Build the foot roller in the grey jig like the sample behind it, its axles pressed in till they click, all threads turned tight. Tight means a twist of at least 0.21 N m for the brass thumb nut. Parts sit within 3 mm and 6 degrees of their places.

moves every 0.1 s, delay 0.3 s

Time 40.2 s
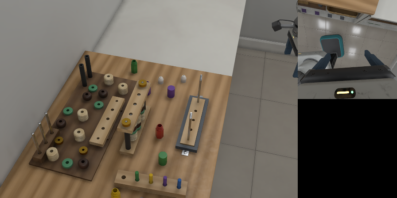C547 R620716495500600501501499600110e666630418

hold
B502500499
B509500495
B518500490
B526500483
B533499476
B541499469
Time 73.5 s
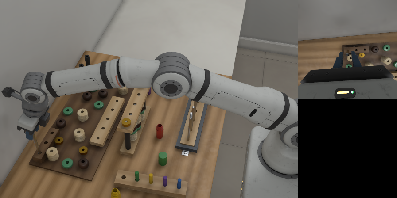C547 R405739435472596508526500596026e514666425

hold
R500499500500500500474
hold
hold
R500500500
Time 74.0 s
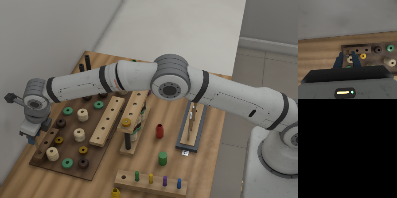C547 R405744435472596508526500596026e513668425

hold
hold
hold
hold
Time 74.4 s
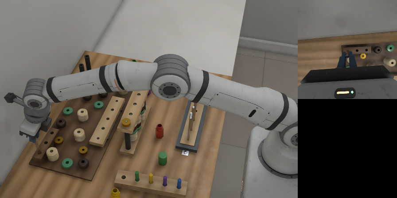C547 R405743435472596508526500596009e513668425

R500494500
R500486500
R500471500
R502458501
R507449503
R514447505
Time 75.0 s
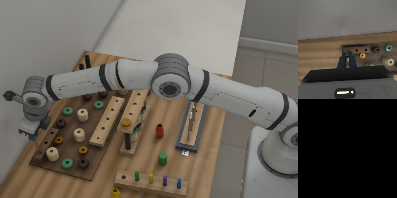C547 R405740435472596508526499596009e513667425

R525450509
R535457513
R544468517
R549478519
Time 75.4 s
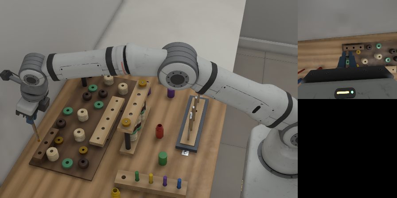C547 R409719436472596508526500596009e518658425

R552487520
R554491521
R555494521
R555494521
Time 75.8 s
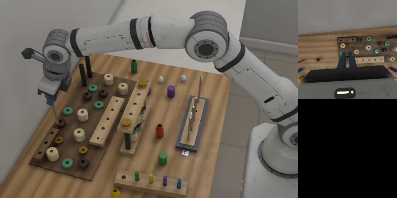C547 R427707443471595508526500597009e533638428

R554495521
R554495521
R554494521
R554494521500501500500
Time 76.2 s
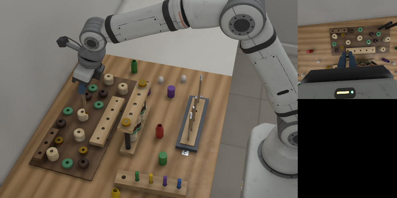C547 R450705452471595508526500597009e552623430

R553494520
R553495520
R553494521
R554494521
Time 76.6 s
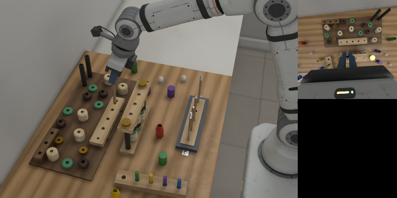C547 R473703461471595508527500596009e571614431

R554494521
R553495521
R553495521
R553494521
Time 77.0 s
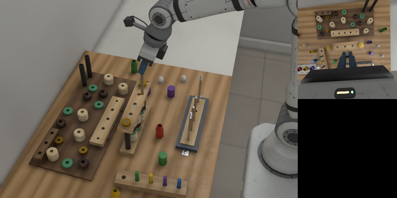C547 R495700470471595508527500596009e588609428

R553495521
R552498521
R545507518
R536517514
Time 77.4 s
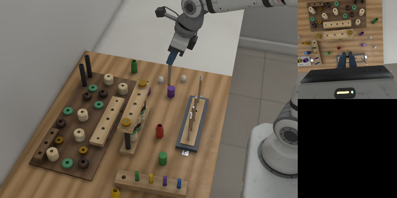C547 R518698479471595508527500596009e602607423

R523533510
R513546506
R506554503
R503555501
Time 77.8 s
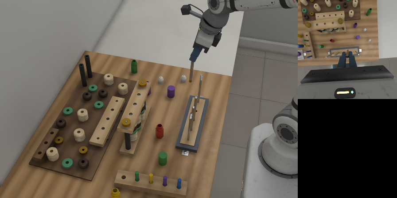C547 R535703486471595508527500596009e608607417

R502551500
R502545500
R502532500
R501520500
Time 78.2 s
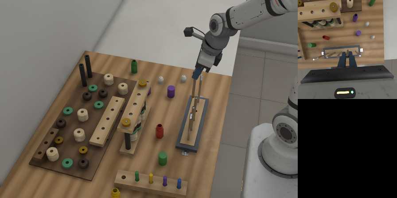C547 R537725487472596508527500596009e600607427

R500508500
hold
R500500500
hold
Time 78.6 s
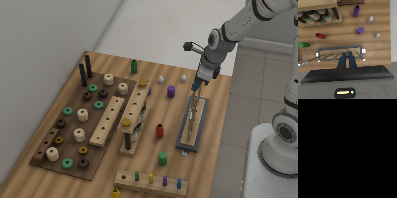C547 R538738487472596508527500596009e592609436

hold
R505500498
R509501497
R509504497
R507508498
R504512499
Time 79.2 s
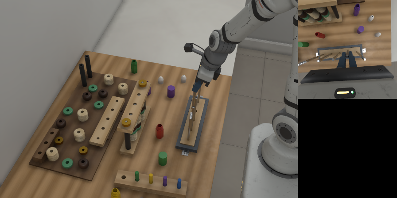C547 R539738487472596508527500596009e592609437

R502513500
R500511500
R500509500
R501508500
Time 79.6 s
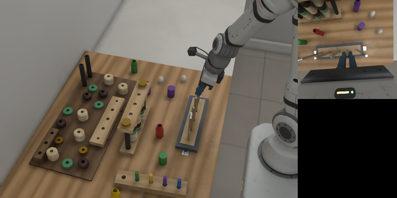C547 R542742486471595508527500596009e591610438

hold
R501506500
R501502500
R501499500
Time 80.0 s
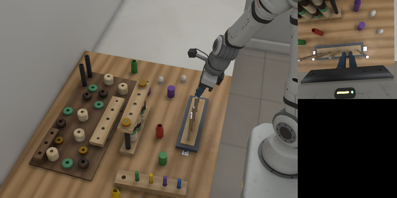C547 R541743486471595508527500596009e590610440

R501497500
R501496500
hold
hold
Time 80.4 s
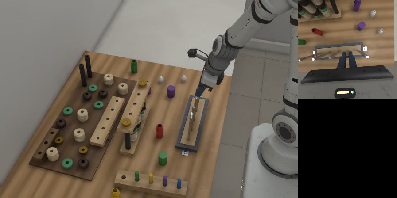C547 R541743486471595508526500596009e590610440

hold
R500500499
R500501499499500500517
hold
hold
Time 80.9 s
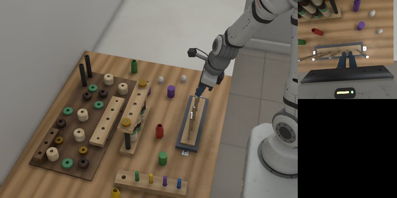C547 R542743486472595509527499596009e591610439

hold
R500500500
hold
hold
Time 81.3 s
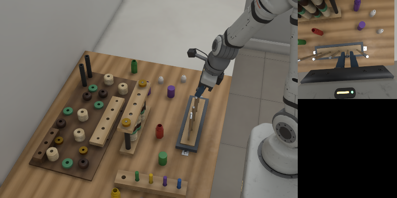C547 R542743486472596508527500596020e590610439

hold
R500494500
R499487500
R495474501
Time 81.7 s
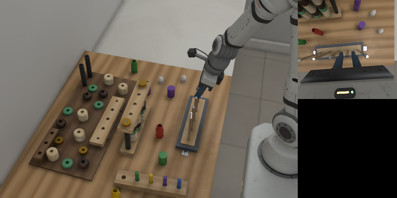C547 R542743486472596508527500596026e590610440

R489465503
R476464507
R464470511500500500504
R453482516
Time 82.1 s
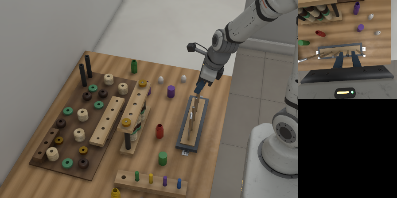C547 R539733487472596508527500596026e595608433

R448493518
R447501519
R447503519
R447504518
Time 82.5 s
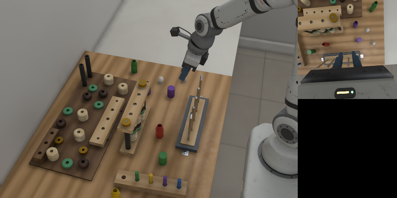C547 R524725491472596508527500596030e593609434

R446504518
R446504519
R447504519
R447504519
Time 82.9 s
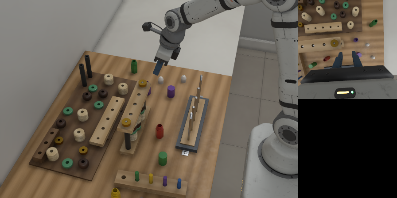C547 R502726499472596508527500596030e578614444

R447503519
R447503519
R447504519
R447504519
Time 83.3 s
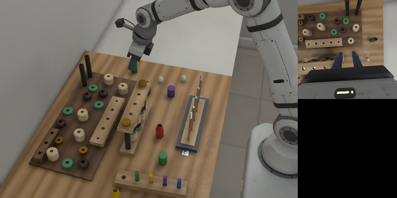C547 R479728507472596508527500596030e562623453

R446504518500499501500
R447505518
R449507518
R455511516
